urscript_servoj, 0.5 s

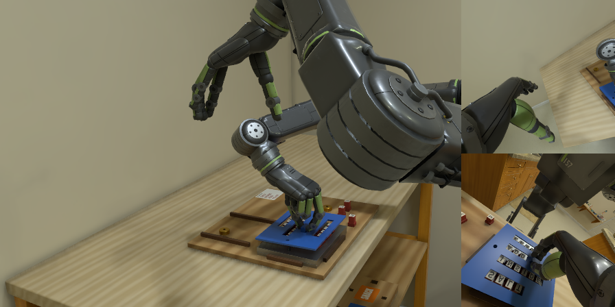R joints 87 7 -96 63 127 -102 -115, 417 -10 72, -8 -1 -100, -99 12 8, 7, tips 15 35 124, 24 57 125, 6 57 125, -10 43 55, -22 42 51. L joints 117 57 -73 109 -93 100 -130, 443 254 369, 0 0 -100, -100 0 0, 96, tips 15 12 123, 21 -106 124, 4 -106 125, -13 -107 122, -28 -104 102. Torso joints 419. Base. Camera 147 936 515, 40 -87 -27, -91 -41 -5
servoj([1.5119, 0.1236, -1.6741, 1.1021, 2.2080, -1.7818, -2.0050]) # right
rq_move(237) # right
set_thumb([0.015, 0.035, 0.124]) # right
set_index([0.024, 0.057, 0.125]) # right
set_middle([0.006, 0.057, 0.125]) # right
set_ring([-0.010, 0.043, 0.055]) # right
set_little([-0.022, 0.042, 0.051]) # right
servoj([2.0358, 1.0020, -1.2702, 1.8967, -1.6172, 1.7424, -2.2662]) # left
rq_move(0) # left
set_thumb([0.015, 0.012, 0.123]) # left
set_index([0.021, -0.106, 0.124]) # left
set_middle([0.004, -0.106, 0.125]) # left
set_ring([-0.013, -0.107, 0.122]) # left
set_little([-0.028, -0.104, 0.102]) # left
set_torso([0.419])
set_base([0.000, 0.000, 0.0000])

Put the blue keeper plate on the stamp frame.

servoj([1.5087, 0.1355, -1.6765, 1.1346, 2.1931, -1.7612, -1.9926]) # right
rq_move(255) # right
set_thumb([0.018, 0.054, 0.117]) # right
set_index([0.022, 0.047, 0.121]) # right
set_middle([0.005, 0.049, 0.121]) # right
set_ring([-0.010, 0.044, 0.055]) # right
